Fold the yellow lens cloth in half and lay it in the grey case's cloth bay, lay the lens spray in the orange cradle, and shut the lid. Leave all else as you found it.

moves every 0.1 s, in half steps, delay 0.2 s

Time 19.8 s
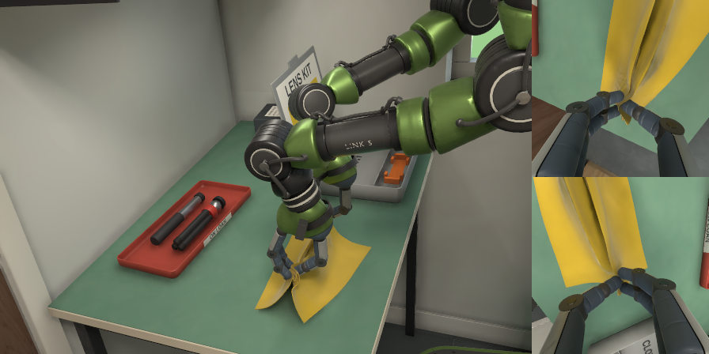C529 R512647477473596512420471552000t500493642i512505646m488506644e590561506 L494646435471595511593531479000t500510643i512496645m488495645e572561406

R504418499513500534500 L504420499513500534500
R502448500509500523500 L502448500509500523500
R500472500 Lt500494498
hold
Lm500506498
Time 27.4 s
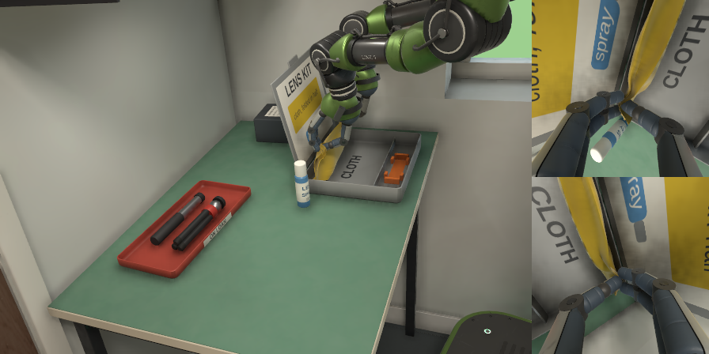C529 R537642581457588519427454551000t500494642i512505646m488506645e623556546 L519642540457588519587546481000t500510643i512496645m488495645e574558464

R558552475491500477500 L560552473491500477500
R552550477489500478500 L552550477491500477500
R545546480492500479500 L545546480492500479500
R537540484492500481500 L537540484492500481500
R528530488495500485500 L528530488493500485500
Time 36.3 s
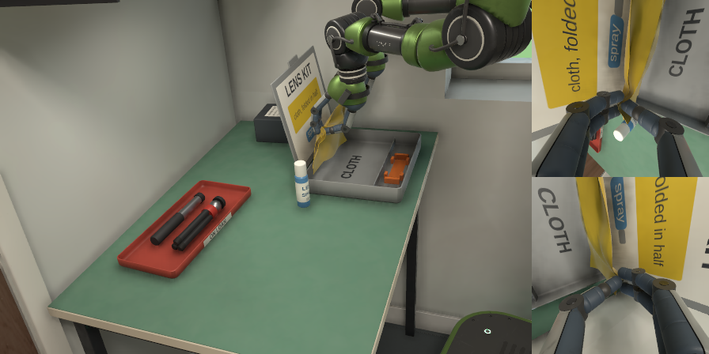C529 R536627581447581524426442535000t500494642i512505646m488506645e634560541 L518630539447582523575558469000t500510643i512496645m488495645e579560458

hold
hold
hold
hold
hold
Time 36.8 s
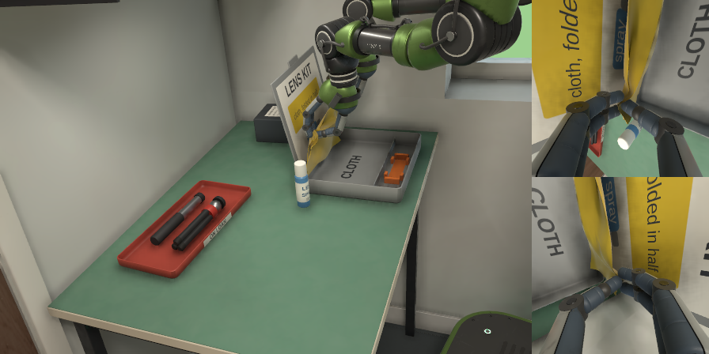C529 R533627582447582523426442535000t500494642i512505646m488506645e628558543 L514632540448582523576557468000t500510643i512496645m488495645e576559461

hold
hold
hold
R500500500500500498500 L500506500500500498500
L500516502499500496500
R500502500499498496500 L501532506496500493500
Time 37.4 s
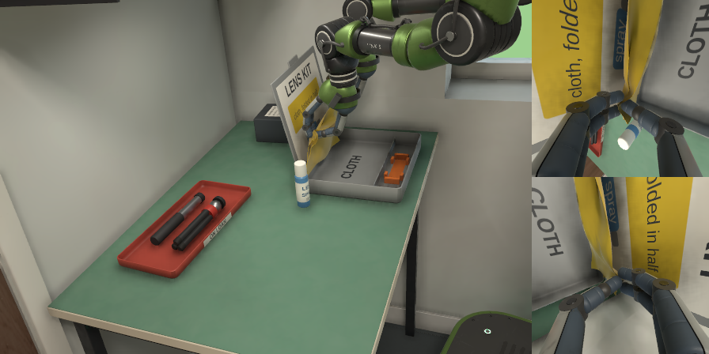C529 R533627583447582523426442535000t500494642i512505646m488506645e628558543 L514632540448582523576557468000t500510643i512496645m488495645e576559461

R504504499 L505544505496500489500
R515508493 L516546501493500485500
R528514486500500498500 L529544494492500483500
R539516480 L540540485492500483500
R546518474 L544536478494500483500
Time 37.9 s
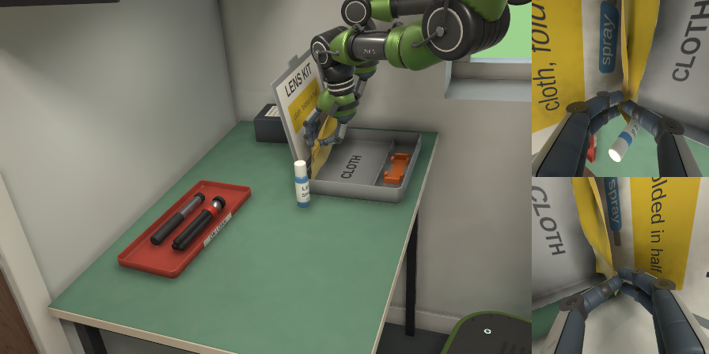C529 R534629582449583522425444535000t500494642i512505646m488506645e628558543 L515640541453586520579551467000t500510643i512496645m488495645e573558465

R547522472 L548536474494500483500
R547524470500500498500 L547534472494500483500
R545528470 L545532472493500485500
R543528472499500496500 L541530473493500487500
R536524476 L534524476496500489500
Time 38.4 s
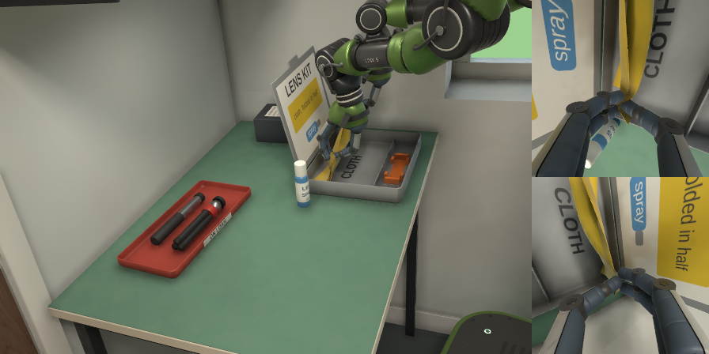C529 R542633577450583522424445535000t500494642i512505646m488506645e635560540 L524647537464592516585540465000t500510643i512496645m488495645e573558466

R529518482 L527518482
R518510488500500498500 L518510488499500494500
hold
hold
hold
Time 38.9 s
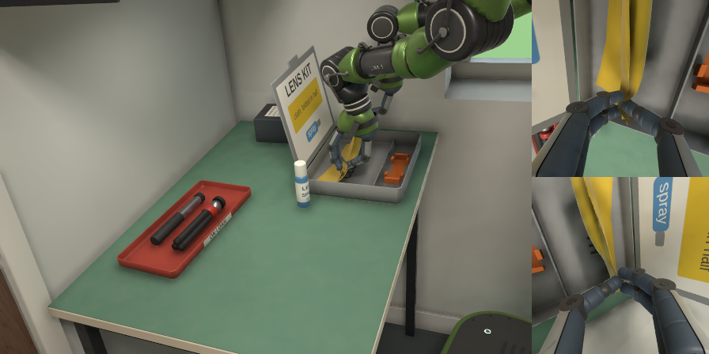C529 R548637573451584522423446535000t500494642i512505646m488506645e641561538 L530651533469594514587534464000t500510643i512496645m488495645e574558464

hold
R507506496499500496500 L505502497
R513516493496500493500 L512508491498500498500
R524534489493500485500 L523516483497500495500
R532550485490500480500 L530524477496500491500
R537564484488500472500 L536526476495500487500
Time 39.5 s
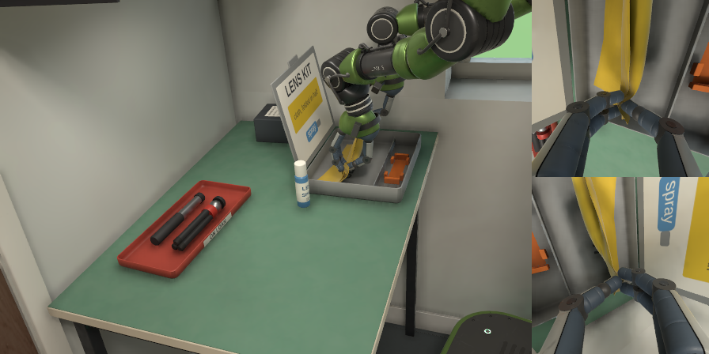C529 R549639573453586521422449536000t500494642i512505646m488506645e640561538 L531652532470595513587533464000t500510643i512496645m488495645e574558464

R536572486487500468500 L534528476495500487500
R530572489487500468500 L531524481496500489500
R525570493487500470500 L524520487496500491500
R520556496489500476500 L519514492496500493500
R514540497492500481500 L513510495
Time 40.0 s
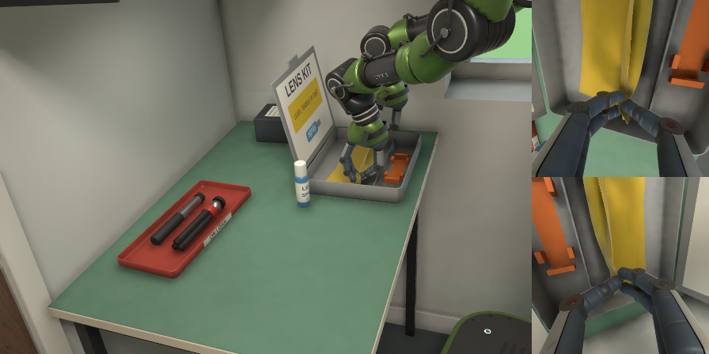C529 R556652570470595513414468539000t500494642i512505646m488506645e633560541 L537658528477597510589525463000t500510643i512496645m488495645e574559464

R510522498
hold
hold
hold
hold
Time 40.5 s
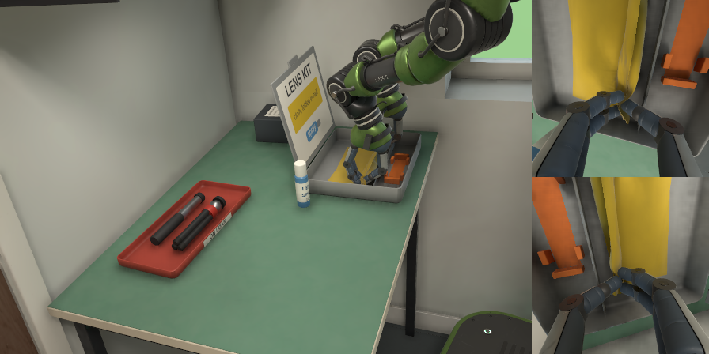C529 R558659570480598509411478541000t500494642i512505646m488506645e623557545 L539660527480598508590522462000t500510643i512496645m488495645e574558465

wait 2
R500496500 L502496498
Rt500501500i500498499m500500499 L502494498t500497499i500502499m500501499
R502492500t500493502i500506500m500507501 L502492498t500504501i500493500m500493500
R502490498t500488503i500512501m500512502 L502490500t500509502i500487501m500487501
R502486498t500488503i500513501 L502486500t500510502i500486501m500487501
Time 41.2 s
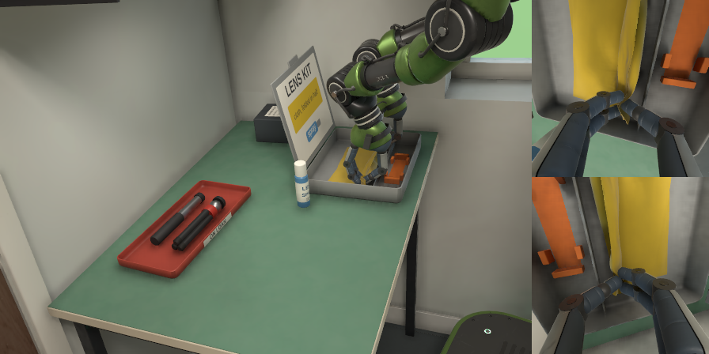C529 R558659570480598509411478541000t500494642i512505646m488506644e623557545 L539659527480598508590522462000t500510643i512496645m488495645e574558465

R502482498i500509501 L500482500m500491501
R498480500503500505500 L498478500504500507500t500503501i500495501
R495478503507502513500 L491476504505498515500m500499500
R483476514511506524500 L475476516510494527500
R473476526517512533500 L459476527512488536500
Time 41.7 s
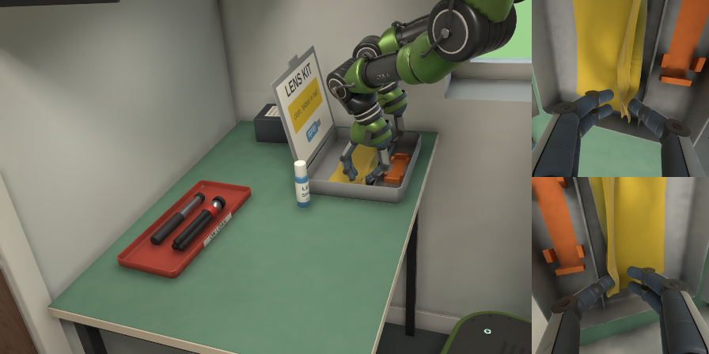C529 R558657570480597509411478541019t500481645i512518647m488517646e625557544 L539657527480597509590522462020t500519645i512482646m488482646e575559463

R459482539520518539500 L441482541513482540500
R453488547520522539500 L431488549513478540500
R456494544517520531500 L436494546511480532500
R467496536511516524500 L448496536509484525500
R480498521507510515500 L471498518505490515500
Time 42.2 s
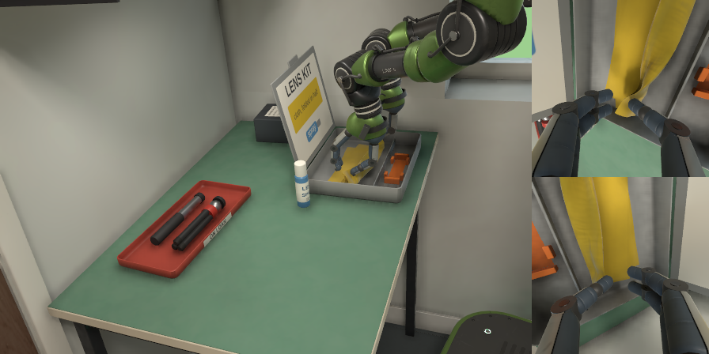C529 R552653575462590522422456544020t500481646i512518647m488517646e632559541 L530653533458590513585544472021t500520646i512481647m488482646e577559462

L488498509
L498498500
hold
hold
hold
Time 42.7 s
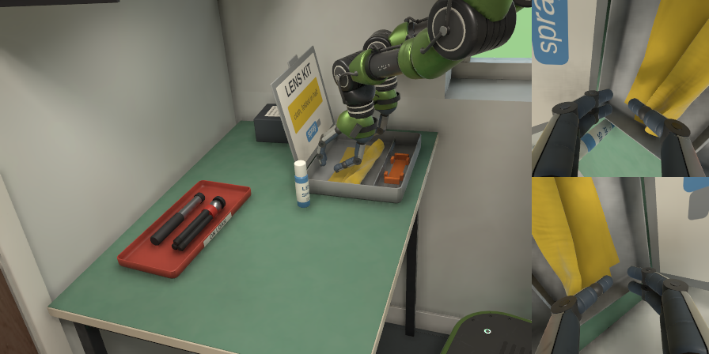C529 R547652580455584530430446547020t500481646i512518647m488517646e633559541 L523652538447584513582554480021t500520646i512481647m488482646e575558465

R496502499498498500500t500502500i500499500m500499500 L501502496494506501500t500498499i500501499
R490504500497494503500t500505498i500496499m500497499 L504504491486512503500t500495498i500504498m500503499
R481508498491486508500t500501500i500499500m500499500 L506510482471524506500t500496500i500504500m500503500
R473512498488480513500t500505498i500496499m500496499 L509514474459532509500t500498500i500501500m500501500
R469518496487478515500t500501501i500498501m500498501 L508518470455536510500t500495498i500504499m500504499
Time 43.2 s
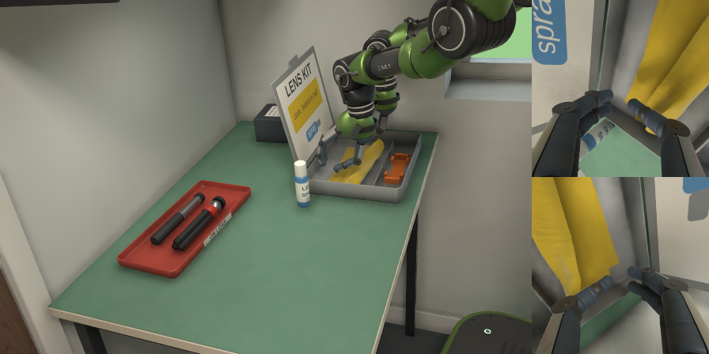C529 R546653580454584529430446546017t500483645i512517646m488517646e632559542 L523653537447584512581554477018t500518645i512483646m488482646e575558466

R469522498486480513500t500502500i500498500m500498500 L507524466457536509500t500499500i500501500m500500501
R475528497490484510500t500499501 L504528469467528507500t500496499i500503499m500503499
R483530497 L502532471478518505500t500502502i500500501m500500501
R491528498 L499528478488508502500t500498500i500502500m500503500
R496522499m500501500 L498524482t500502501i500499501m500500501
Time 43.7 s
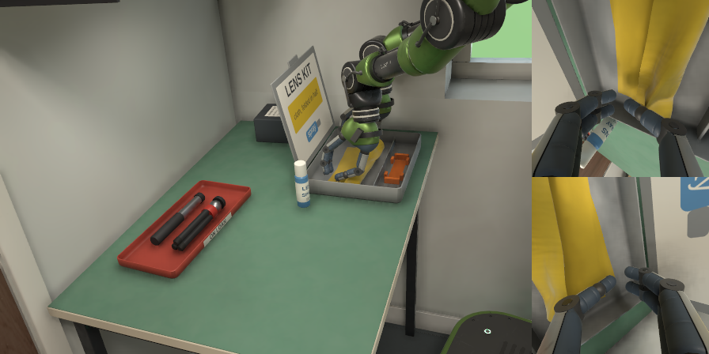C529 R540656580444581515429443542011t500485645i512514646m488514646e626557546 L524657532443582502569549446011t500514644i512486646m488485646e574556473

R498516498 L496516489
L496510493
R498506500 L491508498504500499500t500504501
R495504503 L485506505506498499500
R489504506t500498501 L477504509510498498500t500506502
